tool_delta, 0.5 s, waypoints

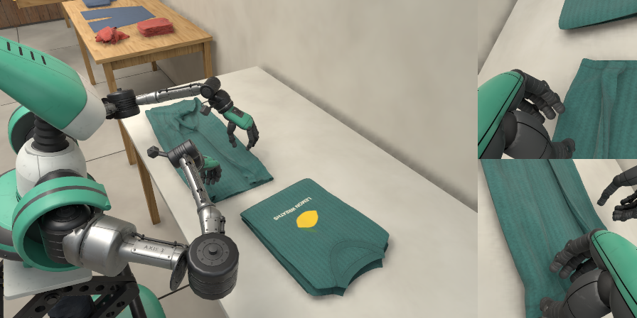R -139 731 844, 0 100 0, 31 0 95, 32, tips 15 23 124, 21 70 126, 4 70 125, -13 71 122, -28 72 110. L -16 714 1028, -1 100 0, -96 -1 29, 33, tips 15 -23 124, 21 -70 125, 4 -70 125, -12 -71 122, -28 -73 109. Base. Camera 793, -2 60 80, 100 4 0

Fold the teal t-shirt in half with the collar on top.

R530520500500500500500t500500500i500500500m500500500r500500500l500500500 L500500500500500500499t500500499i500500500m500500500r500500500l500500500 B505467500
